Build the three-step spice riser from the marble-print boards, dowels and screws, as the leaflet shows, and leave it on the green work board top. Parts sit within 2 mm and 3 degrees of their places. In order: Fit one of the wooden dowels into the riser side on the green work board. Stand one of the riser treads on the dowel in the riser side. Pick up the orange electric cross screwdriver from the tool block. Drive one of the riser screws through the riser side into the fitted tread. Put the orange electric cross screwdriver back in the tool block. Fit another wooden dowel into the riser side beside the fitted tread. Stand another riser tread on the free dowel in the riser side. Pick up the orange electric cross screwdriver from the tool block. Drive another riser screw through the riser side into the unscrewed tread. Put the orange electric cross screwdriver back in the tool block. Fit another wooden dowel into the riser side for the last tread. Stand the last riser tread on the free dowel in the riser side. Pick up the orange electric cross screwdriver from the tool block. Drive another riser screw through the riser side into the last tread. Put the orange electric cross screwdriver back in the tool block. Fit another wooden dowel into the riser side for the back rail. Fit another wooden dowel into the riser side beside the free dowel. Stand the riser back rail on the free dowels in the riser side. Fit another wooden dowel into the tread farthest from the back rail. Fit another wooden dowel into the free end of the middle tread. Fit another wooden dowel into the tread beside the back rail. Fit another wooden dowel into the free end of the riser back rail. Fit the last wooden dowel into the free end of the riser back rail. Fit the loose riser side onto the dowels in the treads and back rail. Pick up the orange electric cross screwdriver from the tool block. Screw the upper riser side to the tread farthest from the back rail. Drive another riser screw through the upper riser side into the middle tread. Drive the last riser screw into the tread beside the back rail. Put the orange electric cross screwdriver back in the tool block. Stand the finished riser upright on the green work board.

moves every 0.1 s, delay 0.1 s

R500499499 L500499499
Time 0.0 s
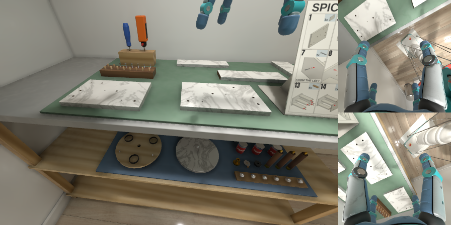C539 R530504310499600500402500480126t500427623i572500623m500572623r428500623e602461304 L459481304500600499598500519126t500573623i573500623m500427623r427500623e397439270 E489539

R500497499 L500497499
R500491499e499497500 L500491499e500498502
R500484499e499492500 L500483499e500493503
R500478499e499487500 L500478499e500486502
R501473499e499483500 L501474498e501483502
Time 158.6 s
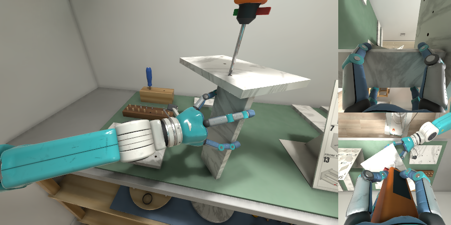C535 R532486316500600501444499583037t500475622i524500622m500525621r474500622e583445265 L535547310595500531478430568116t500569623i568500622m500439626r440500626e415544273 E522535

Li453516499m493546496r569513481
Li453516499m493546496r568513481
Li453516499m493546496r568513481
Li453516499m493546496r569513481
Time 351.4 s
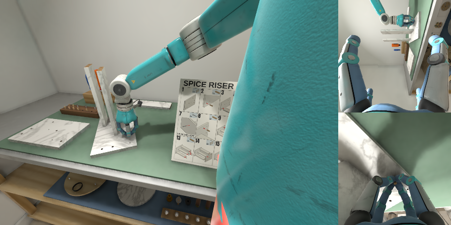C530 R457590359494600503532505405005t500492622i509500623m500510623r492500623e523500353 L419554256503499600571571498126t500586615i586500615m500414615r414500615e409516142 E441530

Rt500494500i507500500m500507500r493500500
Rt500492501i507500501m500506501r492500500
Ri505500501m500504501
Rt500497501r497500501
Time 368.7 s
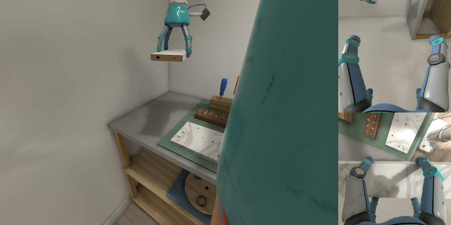C530 R507511375500600500417500444116t500435624i564500624m500564624r436500624e575452351 L419554256503499600571571498126t500586615i586500615m500414615r414500615e409516142 E441530

Ri429505480m497426477r573505476 B497492453
Ri429505480m497426477r573505476 B497491450
R501498500i429505480m497426477r573505476 B496489445
Ri429505480m497426477r573505476 B496488441
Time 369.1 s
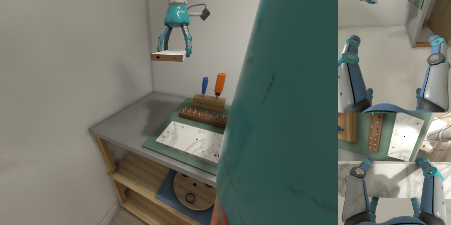C530 R507511375500600500417500444116t500435624i564500624m500564624r437500624e575452351 L419554256503499600571571498126t500586615i586500615m500414615r414500615e409516142 E441530

Rt500546496i429505480m497426477r574505476 L501499500 B496487436
R500498500500501500500i429505480m497426477r574505476 B496485432
R500498500i429505480m497426477r574505476 B496484427
Rt500546497i429505480m497426477r574505476 B496482421
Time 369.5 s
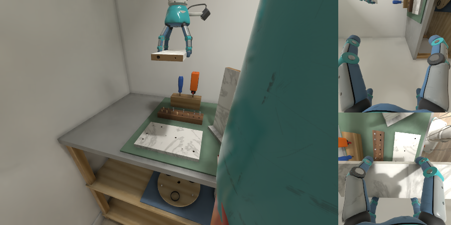C530 R507511375500600500417500445116t500435624i564500624m500564624r437500624e576452351 L419555256503499600571571498126t500586615i586500615m500414615r414500615e409516142 E441530

Ri429505480m497426477r574505476 B497480418
Ri429505480m497426477r574505476 L500499500 B498478415
Ri429505480m497426477r574505476 L500499501 B499477412
R501498500i429505480m497426477r574505476 B499476410
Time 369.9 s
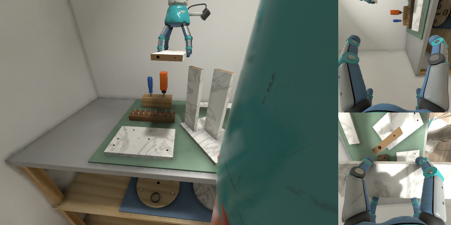C530 R507511376500600500417500445116t500435624i564500624m500564624r437500624e576452351 L419555256503499600571571498126t500586615i586500615m500414615r414500615e409516142 E441530

Ri429505480m497426477r574505476 B499473413
R500498499i429505480m497426477r574505476 B499471414
Ri430505480m497426477r574505476 B498469414
Ri430505480m497426477r574505476 B498467417
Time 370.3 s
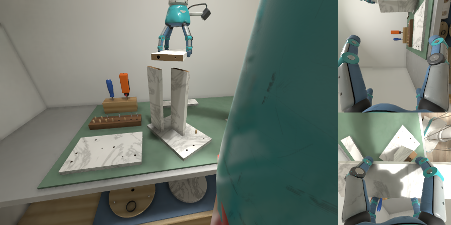C530 R508511376500600500417500445116t500435624i564500624m500564624r437500624e576452351 L419554256503499600571571498126t500586615i586500615m500414615r414500615e409517142 E441530

Ri430505480m497426477r574505476 L500499499 B497465412
Ri430505480m497426477r574505476 B498463413
Ri430505480m497426477r574505476 B497460421
R499499501i430506480m497426477r574505476 B497458421
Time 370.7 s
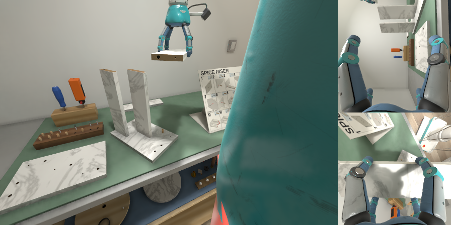C530 R507511376500600500417500445116t500435624i564500624m500564624r437500624e576452351 L419554256503499600571571498126t500586615i586500615m500414615r414500615e409517142 E441530

Rt499545497i430506480m497426477r574505476 B496457419
Ri430506480m497426477r574505476 B496454421
Ri430506480m497426477r574505476 B496451428
Ri430506481m497426477r574505476 B495449425
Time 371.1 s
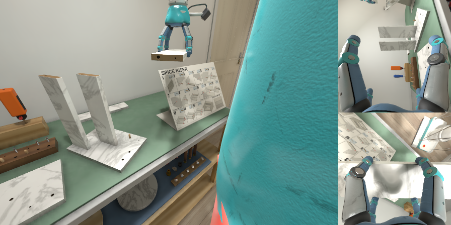C530 R507511376499600500417500445116t500435624i564500624m500564624r437500624e576452351 L419554256503499600571571498126t500586615i586500615m500414615r414500615e409517142 E441530

Ri430506481m497426477r574505476 L500499500 B495447425
Ri430506481m497426477r574505476 B495445429
Ri430506481m496426477r574505476 B495442437
Ri430506481m496426477r574505476 B494439444
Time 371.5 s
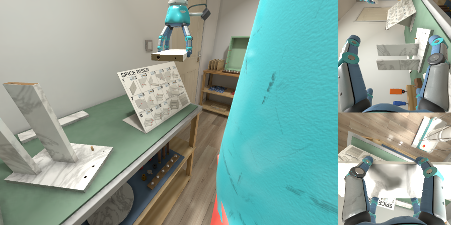C530 R507511376500600500417500445116t500435624i564500624m500564624r437500624e576452351 L419554257503499600571571498126t500586615i586500615m500414615r414500615e409517142 E441530

R499498500i430506481m496426477r574505476 B494437447
Ri430506481m496426477r574505476 B493436442
Ri430506481m496426477r574505476 L501498500 B493434434
Ri430506481m496426477r574505476 B494433422
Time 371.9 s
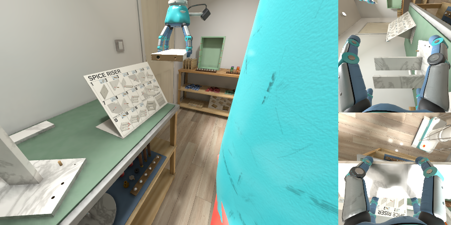C530 R507511376500600500417500445116t500435624i564500624m500564624r437500624e576452351 L419554257503499600571571498126t500586615i586500615m500414615r414500615e409517142 E441530

Ri430506481m496426477r574505476 B496432414
R503498501i430506481m496426477r574505476 L501498501 B501429428
R499499501i430506481m496426477r574505476 B505427454
R497499500i430506481m496426477r574506476 L498500500 B506427472
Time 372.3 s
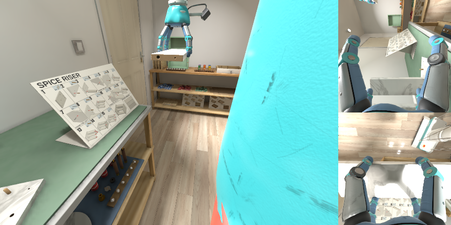C530 R508511376500600500417500445116t500435624i564500624m500564624r437500624e575452351 L420554257503499600571571498126t500586615i586500615m500414615r414500615e409517143 E441530

Ri430506481m496426477r574506476 B506427480
R500497498i430506481m496426477r574506476 B505426483
Ri430506481m496426477r574506476 B504424488
R498499500500499500500t499544498i430506481m496426477r574506476 B503424489
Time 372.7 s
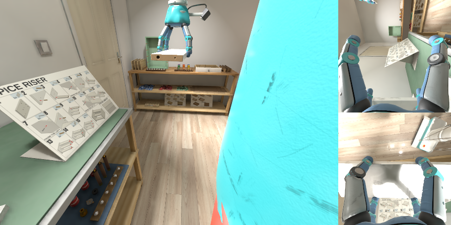C530 R507511376500600500417500445116t500435624i564500624m500564624r437500624e576452351 L419554257503499600571571498126t500586615i586500615m500414615r414500615e409517143 E441530

Rt499544498i430506481m496425477r574506476 B502424480
Rt499544498i430506481m496425477r574506476 B502424475
R504497500t499544498i430506481m496425477r574506476 B503423480
Rt499544498i430506481m496425477r574506476 B505421501
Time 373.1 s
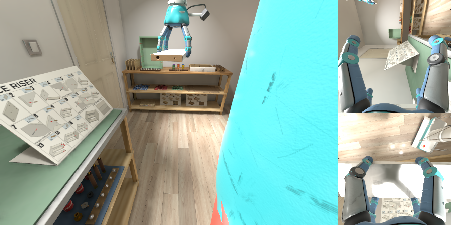C530 R507511376500600500417500444116t500435624i564500624m500564624r437500624e576452351 L420555256503499600571571498126t500586615i586500615m500414615r414500615e410517142 E441530

R496499501t499544498i430506481m496425477r574506476 L498501499
Rt499544498i430506481m496425477r574506476
R501497497t499544498i430506481m496425477r574506476
Rt499544498i430506481m496425477r574506476
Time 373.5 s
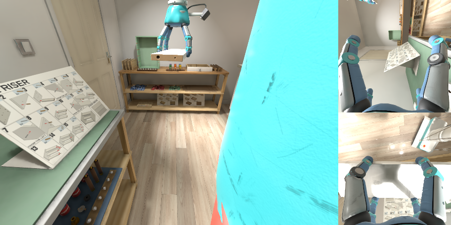C530 R507511376500600500417500444116t500435624i564500624m500564624r437500624e576452351 L420555256503500600571570498126t500586615i586500615m500414615r414500615e410516142 E441530

Rt499544498i430506481m496425477r574506476 L501497502
Rt499544498i430506481m496425477r574506476
R501498500t499544498i430507481m496425477r574506476
Rt499544498i430507481m496425477r574506476
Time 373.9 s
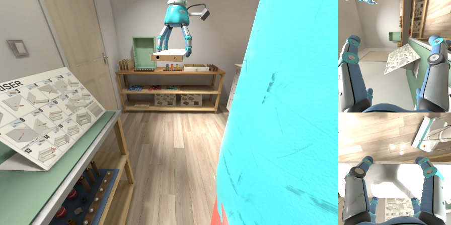C530 R507511376500600500417500444116t500435624i564500624m500564624r437500624e575452351 L419554257503499600571571498126t500586615i586500615m500414615r414500615e409517142 E441530

R498498499t499544498i430507481m496425477r574506476
Rt499544498i430507481m496425477r574506476
R503497499t499544498i430507481m496425477r574506476 L501497500 B502501485
Rt499544498i430507481m496425477r574506476 B512502476
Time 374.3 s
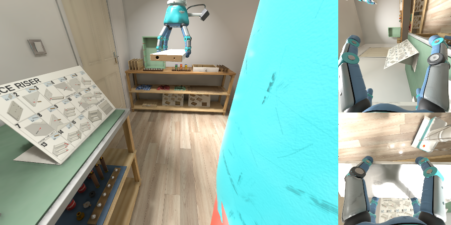C530 R507511376500600500417500444116t500435624i564500624m500564624r437500624e576452351 L420555256503500600571570498126t500586615i586500615m500414615r414500615e410516142 E441530

Rt499544498i430507482m496425477r574506476 B520501484
Rt499544498i431507482m496425477r574506476 B524502489
Rt499544498i431507482m496425477r574506476 B515503514
Rt499543498i431507482m496425477r574506476
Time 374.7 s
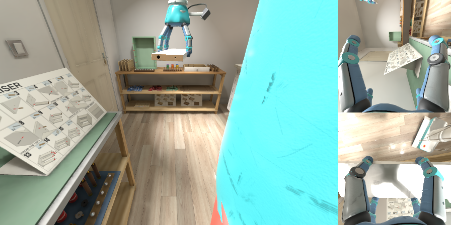C530 R507511376500600500417500444116t500435624i564500624m500564624r437500624e576452350 L419554257503499600571571498126t500586615i586500615m500414615r414500615e409516142 E441530

Rt499543498i431507482m496425477r574506476
R507496498t499543498i431507482m496425477r574506476
Rt499543498i431507482m496425477r574506476
Rt499543498i431507482m496425477r574506476
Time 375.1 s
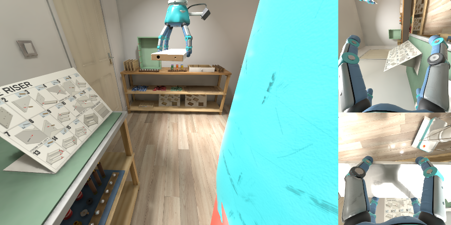C530 R507510376499600500417500444116t500435624i564500624m500564624r437500624e575452351 L419554256503499600571571498126t500586615i586500615m500414615r414500615e408517143 E441530

Rt499543498i431507482m496425477r574506476
Rt499543498i431507482m496425477r574506476
Rt499543498i431507482m496425477r574506476
Rt499543498i431507482m496425477r574506476
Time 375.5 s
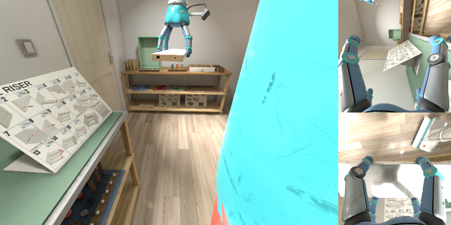C530 R507511376500600500417500444116t500435624i564500624m500564624r437500624e575452351 L419554257503499600571571498126t500586615i586500615m500414615r414500615e409516142 E441530

Rt499543498i431507482m496425477r574506476 B500500500 E501500
Rt499543498i431507482m496425477r574506476 E512500
Rt499543498i431507482m496425477r574506476 E534501
Rt499543498i431507482m496425477r574506476 E563501
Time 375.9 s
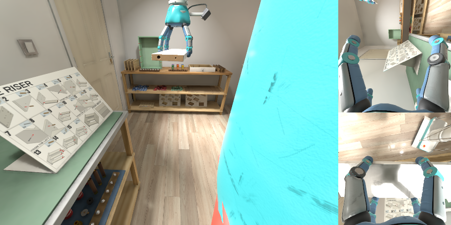C530 R509511376500600500416500445116t500435624i564500624m500564624r437500624e577452350 L420554257504499600571571498126t500586615i586500615m500414615r414500615e409516143 E442530

Rt499543498i431507482m496425477r574506476 E593501
Rt499543498i431507482m496425477r574506476 E620500
Rt499543498i431507482m496425477r574506476 E641500
Ri431507482m496425477r574506476 E656500
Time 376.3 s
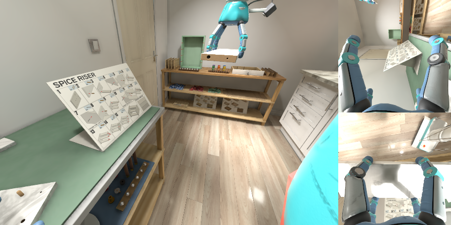C530 R559511364500600500403500477116t500435624i564500624m500564624r437500624e614452316 L435554283538499593566571474126t500586615i586500615m500414615r414500615e385516179 E461530

Ri431507482m496425477r574507476 E664501
Ri431507482m496425477r574507476 E663501
Ri431507482m496425477r574507476 E654501
Ri431507482m496425477r574507476 E637501
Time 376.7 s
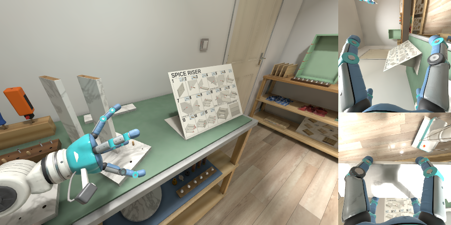C530 R632511296500600500410500544116t500435624i564500624m500564624r437500624e645452224 L485554312588499548534571438126t500586615i586500615m500414615r414500615e381516263 E501530

Ri431507482m496425477r574507476 E613500
Ri431507482m496425477r574507476 E584500
Ri431507482m496425477r574507476 E552500
Ri431507482m496425477r574507476
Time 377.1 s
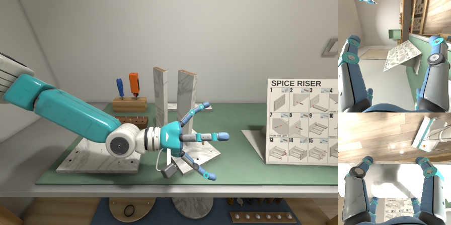C531 R649511219500600500445500583116t500435624i564500624m500564624r437500624e623452151 L530554308600499496498571429126t500586615i586500615m500414615r414500615e416516319 E531530

Ri431508482m496425477r574507476
Ri431508482m496425477r574507476
Ri431508482m496425477r574507476
Rt499542499i431508482m496425477r574507476
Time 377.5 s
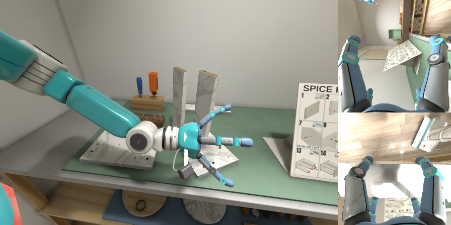C531 R647511206500600500453500588116t500435624i564500624m500564624r437500624e616452140 L537554305599499487491571430126t500586615i586500615m500414615r414500615e424516326 E536530

Rt499542499i431508482m496425477r574507476
Rt499542499i431508482m495425477r574507476 Lt500503498i502500498m500497498r497500498
Rt499542498i431508482m495425476r574507475 L494500502500499501500t500510492i510500493m500490493r489500492
Rt499542498i431508482m495425476r574507475 L488501505500498501500m500490493r490500493
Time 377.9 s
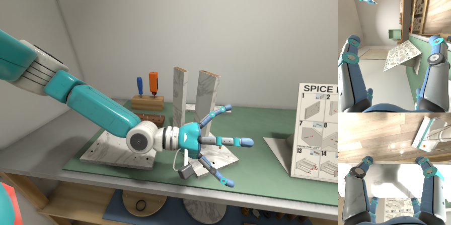C531 R647511206500600500453500588116t500434624i564500624m500564624r437500624e615452140 L537554305599499487491571430126t500586614i586500615m500414615r414500615e424516326 E537530

Rt499542498i431508482m495425476r574507475 L477502509500496503500
Rt499542498i431508482m495425476r574507475 L467504513499493504500
Rt499542498i431508482m495425476r574507475 L460506518499491505500
Rt499542498i431508482m495425476r574507475 L456507521499490506500e465484495
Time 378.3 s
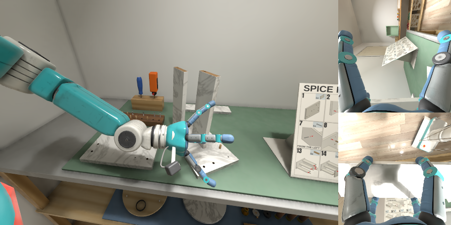C531 R647511206500600500453500588116t500434624i564500624m500564624r437500624e615452140 L528556309600504494493570429126t500596607i596500608m500404608r404500608e415514325 E537530

Rt499542498i431508482m495425476r574507475 L456509526499489507500
Rt499542498i431508482m495425476r574507475 L458510531499488508500
Rt499542498i431508482m495425476r574507475 L464510538499487508500
Ri431508482m495425476r574507475 L470510544499487508500
